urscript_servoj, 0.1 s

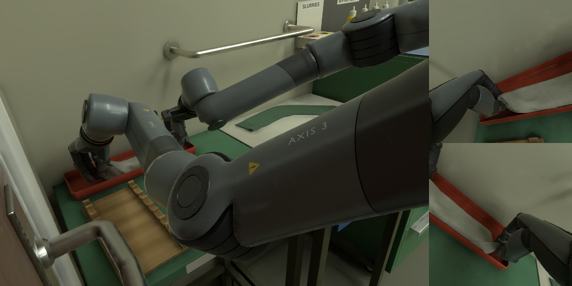R joints 75 3 -89 42 41 -56 83, 733 77 38, 9 -3 -100, 99 -13 9, 0, tips 15 37 123, 24 51 125, 6 49 125, -13 47 121. L joints 43 29 -29 60 22 -53 37, 767 287 38, 9 -1 -100, -98 -17 -8, 0, tips 14 -41 123, 24 -52 125, 6 -47 124, -13 -47 121. Torso joints 626. Camera 125 480 425, 66 -58 -48, -69 -72 -7
servoj([1.3111, 0.0606, -1.5469, 0.7294, 0.7141, -0.9707, 1.4571]) # right
rq_move(255) # right
set_thumb([0.015, 0.037, 0.123]) # right
set_index([0.024, 0.051, 0.125]) # right
set_middle([0.006, 0.049, 0.125]) # right
set_ring([-0.013, 0.047, 0.121]) # right
servoj([0.7453, 0.5106, -0.5125, 1.0428, 0.3828, -0.9245, 0.6402]) # left
rq_move(255) # left
set_thumb([0.014, -0.041, 0.123]) # left
set_index([0.024, -0.052, 0.125]) # left
set_middle([0.006, -0.047, 0.124]) # left
set_ring([-0.013, -0.047, 0.121]) # left
set_torso([0.626])

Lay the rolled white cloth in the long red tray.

servoj([1.3125, 0.0224, -1.5352, 0.6567, 0.7697, -0.9529, 1.3981]) # right
set_thumb([0.022, 0.072, 0.105]) # right
set_index([0.022, 0.028, 0.114]) # right
set_middle([0.006, 0.037, 0.118]) # right
set_ring([-0.012, 0.047, 0.121]) # right
servoj([0.7778, 0.4969, -0.5226, 0.9882, 0.4142, -0.9450, 0.6125]) # left
rq_move(254) # left
set_thumb([0.022, -0.076, 0.104]) # left
set_index([0.022, -0.028, 0.113]) # left
set_middle([0.006, -0.037, 0.118]) # left
